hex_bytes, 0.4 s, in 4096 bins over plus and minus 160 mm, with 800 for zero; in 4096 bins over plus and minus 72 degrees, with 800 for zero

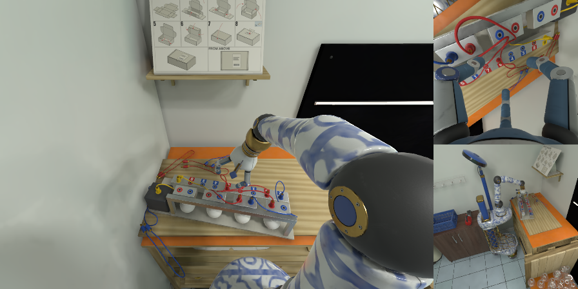R 56 497 422, -31 93 17, -45 -30 84, 81, tips 0 -49 147, 42 24 146, -42 24 146. Base. Head 0 40. Camera 1607, 0 64 76, 100 0 0

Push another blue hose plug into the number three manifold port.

B749388048C979A7222CB8007048018D987F7FC72A87E7F8800800800800800
